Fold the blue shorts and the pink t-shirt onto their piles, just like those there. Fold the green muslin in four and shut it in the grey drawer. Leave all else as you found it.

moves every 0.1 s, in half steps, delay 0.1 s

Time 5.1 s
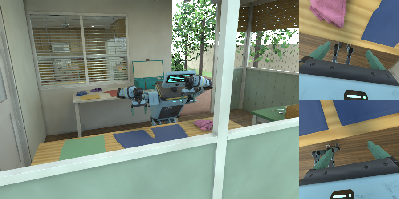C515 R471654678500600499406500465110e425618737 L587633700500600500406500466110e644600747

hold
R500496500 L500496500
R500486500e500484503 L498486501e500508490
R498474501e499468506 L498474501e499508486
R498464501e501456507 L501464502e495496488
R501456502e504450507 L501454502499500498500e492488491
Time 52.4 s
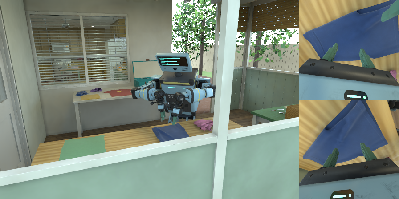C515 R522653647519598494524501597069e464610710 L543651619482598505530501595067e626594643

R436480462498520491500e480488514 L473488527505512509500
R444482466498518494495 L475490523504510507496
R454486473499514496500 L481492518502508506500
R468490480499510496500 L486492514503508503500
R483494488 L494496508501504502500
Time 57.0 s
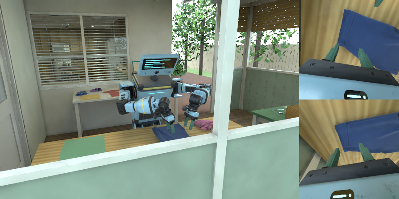C515 R535650573524597510464500593060e451610594 L565651584476597491464500593061e615597658

R505546488 L504546486
R507552486503500500500 L506552485503500500500
R506556485504500502500 L506554485504500502500
R506558485504500502500 L504558483504498502500
R507558486504500502500 L506558485504498502500e479526487
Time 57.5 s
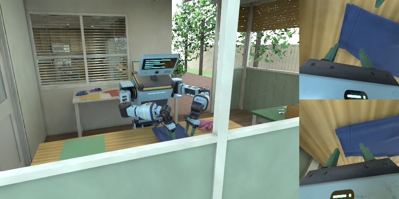C515 R536664569523596513464496593063e455617596 L567664580474597495464496593063e610606654

R507554486 L504554486
R505550491503500500503 L505550488501500502503
R505544493 L504544492
R503538495 L503538495502500499500
R500528497 L500530497
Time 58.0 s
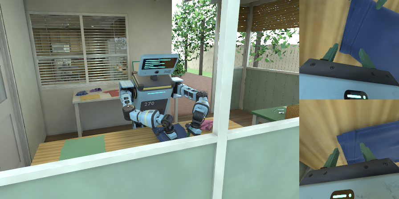C515 R538678566522596516464493593066e460623598 L568678577473596497463493593066e605613652

R500524500 L500524500500500500500
R500520500 L500520500
R500520500 L500520500
R500520500e504502499 L500518500
R500516500 L500516500
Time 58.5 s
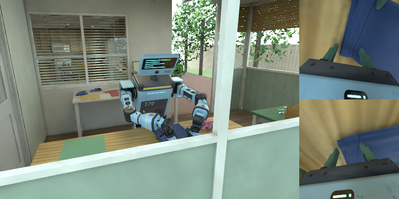C515 R538685566522596516464493593066e461625599 L568685577473596497463493593066e604616652

R499512498 L500514500
R500510500 L500510500
hold
hold
hold
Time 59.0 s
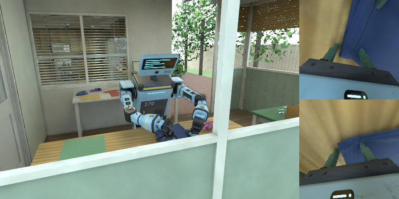C515 R538687566522596515464493593066e461625599 L568687577473596497464493593066e604617651

hold
R500506503501498502494 L498502501501500502493
R498504507503498500488 L498502504503500500487
R496504508504500502500 L498502507
R495504507504500502493 L496502508501500502494
R496506508 L496502508
R496504508503500500494 L498502507503500500494
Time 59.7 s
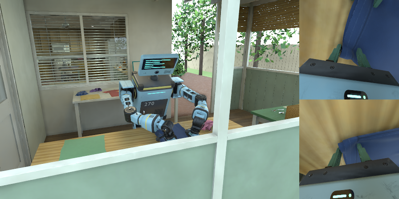C515 R537687567521596517463491593048e461626599 L567687578473596498463492593048e605617652

R495504509504500502500 L498502507
R496504508504500502494 L497502505504500502494
R496504508504500502500 L498502507504500502500
R496504508504500502493 L498502507504500502493e499494498
R496504508505500503500 L498502507504500502500
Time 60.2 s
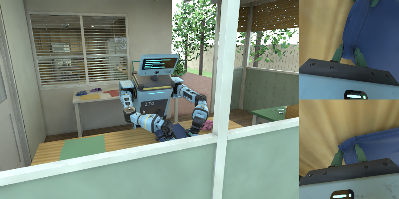C515 R537687569521596520464489592031e461626599 L567687580472596501464489592031e605617652

R496504508505500503494 L497502505504500502494
R498504510505500503500 L498502507504500502500
R496504508505500503493 L498502507507500502493
R496504508508500504500 L498502507508500504500
R497504505508500504491 L497502505508500504491
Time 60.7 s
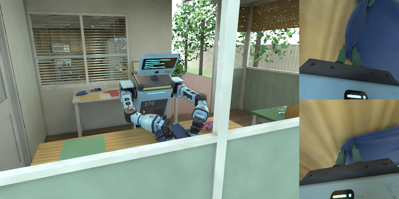C515 R536687571518595524464484592018e462626599 L566687582470595505464483592019e603617651

R496504508507500502491 L497502505507500502491
R497504505504500502494 L498502507504500499493
R498504504501500502494 L500502503502500499493
R498504504501500502495 L501504502500500500494
R498504501 L501504502500500500494
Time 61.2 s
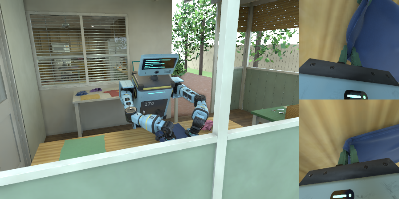C515 R536687572517594528464479591008e463626599 L565687583469595509464479591012e603617651

L501502502500500500494
hold
hold
hold
hold
R497494503497500500500 L500494503499500498500
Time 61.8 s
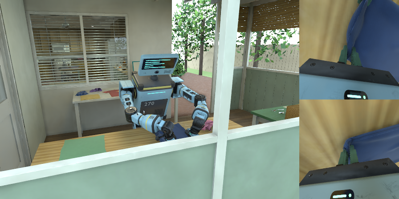C515 R536687572517594529465479591007e463626600 L565687583468594509464479591012e603618651

R497484505496500498500 L499484506496500498500
R495474509493500498500 L498472510495500497500
R495466512493500498500 L496466511493500498500
R495462512492500496500 L495462512493500498500
R496462514492500496500 L496460514493500498500
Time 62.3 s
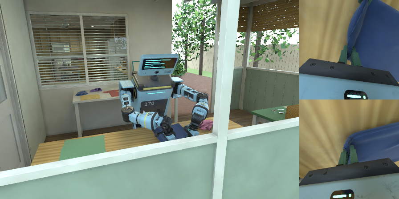C515 R534679575519596523464485592007e456624597 L565679586471596504464485592012e610613655

R494462515495500497500 L496460514493500498500e525470515
R494462515496498498500 L494462515493500498500e522468511
R493462516494498499500e478478492 L494462518496500498500
R492462519493500498500e476478493 L494462521496500498500
R492460522e476480496 L492460522496500498500
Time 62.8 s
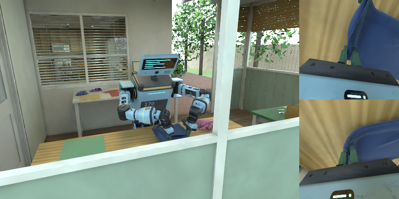C515 R533669580521596517463492593007e449619596 L563669590473596498463491593012e616605659

R490460526496500498500 L490460526496500498500
R490460529496500498500 L490462529496500498500
R489460527496500498500 L492460528495500497500
R490462526496500498500 L490460529496500498500
R490462526496500498500 L492462528496500498500
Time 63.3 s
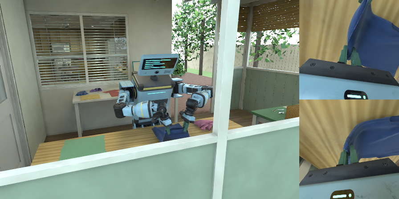C515 R530658587523596513464497593007e443615595 L560657598475597493463497593012e621599663

R492466525496500498500 L492468525
R492470522497500500500 L492472522497500500500
R493476516497500500500 L494476518
R496482514 L496480514497502500500
R498490507 L498490507
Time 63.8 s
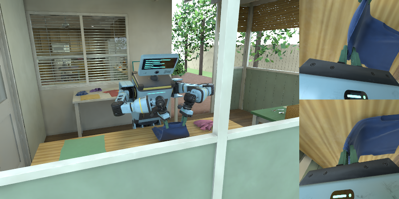C515 R528650593524597510464500593007e440612594 L559650604476597491464500593012e624595667

hold
hold
hold
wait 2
B498500500
B491501500
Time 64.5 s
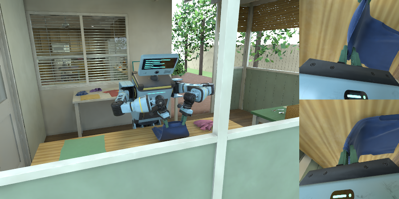C515 R528650593524597510464499593007e440611595 L559650604476597490464500593012e624595667

B480501500
B468501500
B457501500
B448501500
B441501501
